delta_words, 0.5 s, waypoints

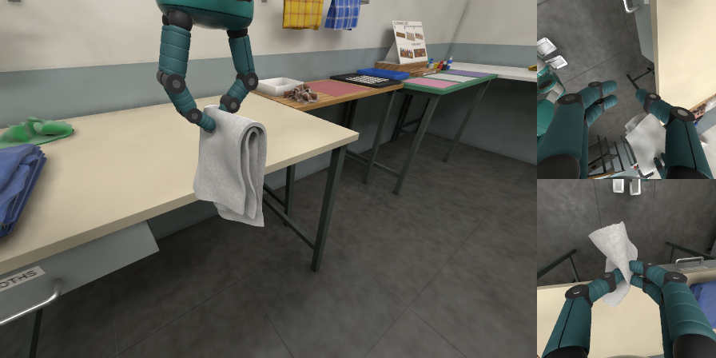R -65 84 252, -9 99 -6, -82 -11 -56, 4, tips 0 -11 143, 12 10 144, -12 11 145. L -258 156 119, 17 88 45, -21 -41 89, 25, tips 0 22 146, 12 -21 147, -12 -20 147. Base. Head -34 34. Camera 1061, 0 56 83, 100 0 0

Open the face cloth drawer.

R right 0 tipaway 0 close 4t500523487i500484492m500481492 L right 0 open 1t500499500i500500500m500500500 B476546499
